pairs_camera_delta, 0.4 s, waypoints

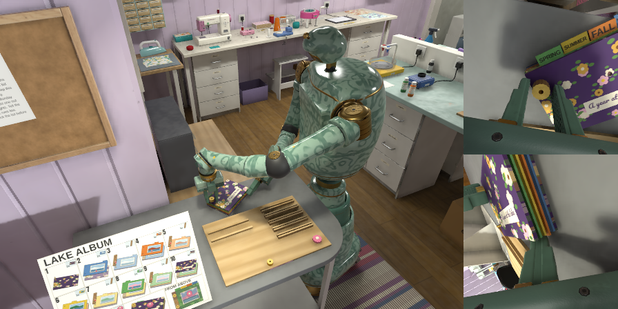R 79 167 1322, -59 80 -11, 45 44 78, 0. L -84 185 1272, 7 80 59, 95 -23 20, 29. Base. Camera 936, -7 -81 -59

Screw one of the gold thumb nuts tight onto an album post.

L: position x=+0 y=+0 z=+0 grip=-29 | base forward=+0 left=+0 turn_left=+0.0
